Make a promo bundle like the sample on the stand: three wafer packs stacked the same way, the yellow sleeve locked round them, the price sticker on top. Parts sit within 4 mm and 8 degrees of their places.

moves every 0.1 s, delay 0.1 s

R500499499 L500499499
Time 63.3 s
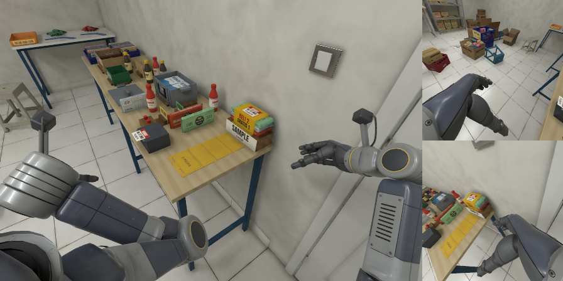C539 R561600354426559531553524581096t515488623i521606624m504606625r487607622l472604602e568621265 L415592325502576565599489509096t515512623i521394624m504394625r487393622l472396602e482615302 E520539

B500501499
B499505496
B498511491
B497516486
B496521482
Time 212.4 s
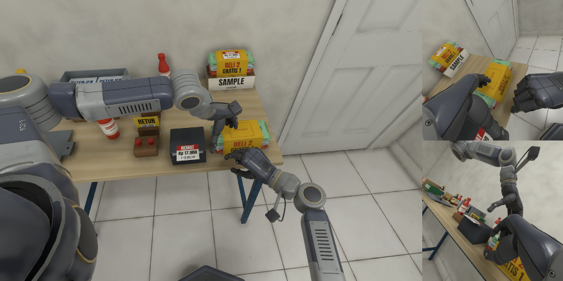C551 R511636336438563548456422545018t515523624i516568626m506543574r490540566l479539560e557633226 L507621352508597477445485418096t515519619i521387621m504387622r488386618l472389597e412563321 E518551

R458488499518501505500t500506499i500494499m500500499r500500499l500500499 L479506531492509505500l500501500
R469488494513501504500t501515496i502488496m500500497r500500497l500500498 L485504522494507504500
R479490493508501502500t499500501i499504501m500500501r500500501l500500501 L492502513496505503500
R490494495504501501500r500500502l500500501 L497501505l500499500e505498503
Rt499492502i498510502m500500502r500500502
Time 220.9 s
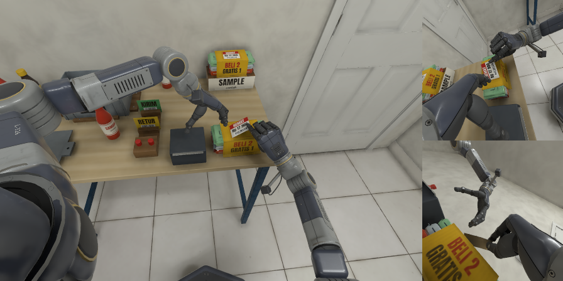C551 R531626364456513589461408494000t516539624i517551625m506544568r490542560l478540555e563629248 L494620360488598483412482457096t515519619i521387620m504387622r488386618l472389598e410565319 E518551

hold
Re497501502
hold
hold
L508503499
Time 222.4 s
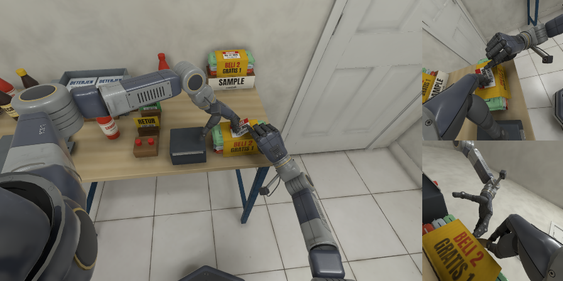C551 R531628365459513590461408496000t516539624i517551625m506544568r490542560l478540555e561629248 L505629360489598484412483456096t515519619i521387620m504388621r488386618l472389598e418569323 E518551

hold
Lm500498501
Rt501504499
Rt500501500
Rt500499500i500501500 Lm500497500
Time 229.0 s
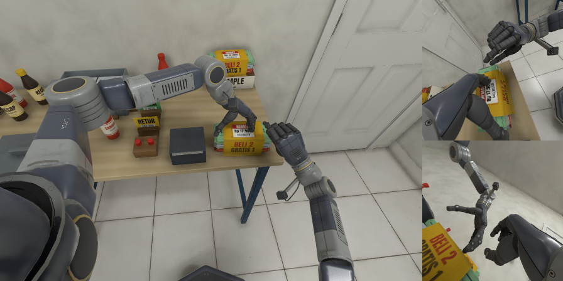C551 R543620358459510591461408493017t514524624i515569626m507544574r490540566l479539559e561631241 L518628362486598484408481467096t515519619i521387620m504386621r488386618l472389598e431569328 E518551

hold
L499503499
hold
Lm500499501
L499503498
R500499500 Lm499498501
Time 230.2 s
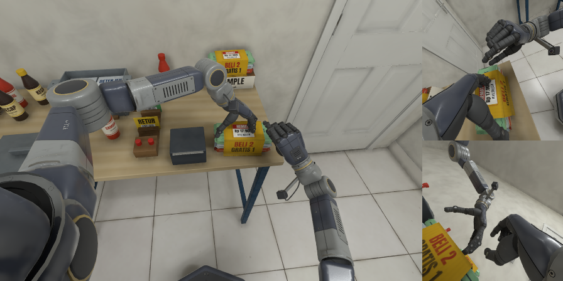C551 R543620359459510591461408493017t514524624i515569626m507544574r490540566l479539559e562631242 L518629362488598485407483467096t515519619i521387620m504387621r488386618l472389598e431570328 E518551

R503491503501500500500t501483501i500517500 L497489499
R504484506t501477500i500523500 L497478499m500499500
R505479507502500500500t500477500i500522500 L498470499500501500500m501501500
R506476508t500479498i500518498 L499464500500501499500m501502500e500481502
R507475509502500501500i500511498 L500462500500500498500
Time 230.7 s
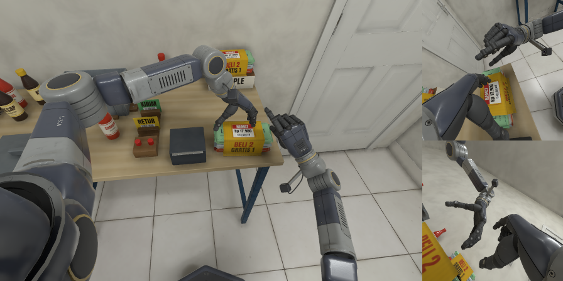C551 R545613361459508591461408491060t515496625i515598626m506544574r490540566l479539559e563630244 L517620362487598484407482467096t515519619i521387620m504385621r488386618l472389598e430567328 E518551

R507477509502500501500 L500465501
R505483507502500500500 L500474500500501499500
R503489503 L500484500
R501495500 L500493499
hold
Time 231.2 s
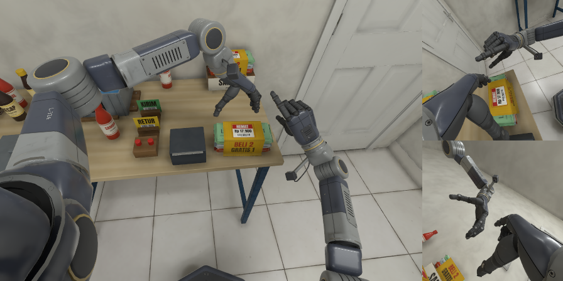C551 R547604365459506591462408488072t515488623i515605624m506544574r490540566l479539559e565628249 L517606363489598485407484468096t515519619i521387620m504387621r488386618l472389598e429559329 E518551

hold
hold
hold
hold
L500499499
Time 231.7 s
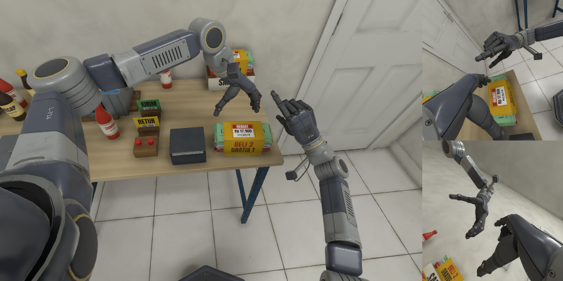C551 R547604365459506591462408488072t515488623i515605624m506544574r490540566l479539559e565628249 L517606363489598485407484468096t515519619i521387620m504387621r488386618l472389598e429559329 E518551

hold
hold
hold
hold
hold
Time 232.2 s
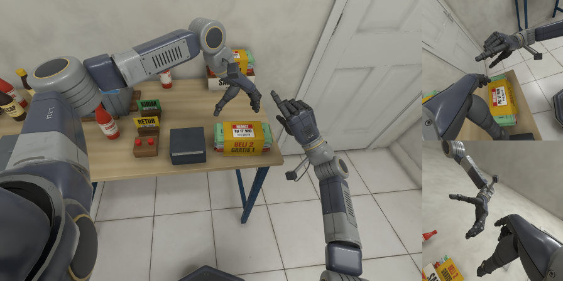C551 R547604365459506591462408488072t515488623i515605624m506544574r490540566l479539559e565628249 L517606363489598485407484468096t515519619i521387620m504387621r488386618l472389598e429559329 E518551

done
